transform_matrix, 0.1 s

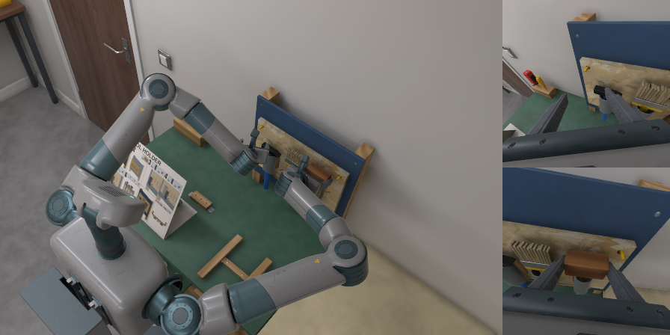R 791 -172 1201, 82 0 -57, 0 -100 0, 88. L 716 75 1236, 71 41 -57, 50 -87 0, 86. Base. Camera -146 -565 2423, 51 38 -78, 65 -76 6
right matrix: 0.570 0.004 0.821 0.791 0.004 -1.000 0.002 -0.172 0.821 0.003 -0.570 1.201; gripper: 0.088
left matrix: 0.498 0.498 0.710 0.716 0.284 -0.867 0.409 0.075 0.819 -0.002 -0.574 1.236; gripper: 0.086
base: 0.000 0.000 0.000

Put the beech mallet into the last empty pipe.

right matrix: 0.571 0.005 0.821 0.791 0.005 -1.000 0.003 -0.171 0.821 0.003 -0.571 1.184; gripper: 0.078
left matrix: 0.498 0.498 0.710 0.716 0.284 -0.867 0.409 0.076 0.819 -0.002 -0.573 1.236
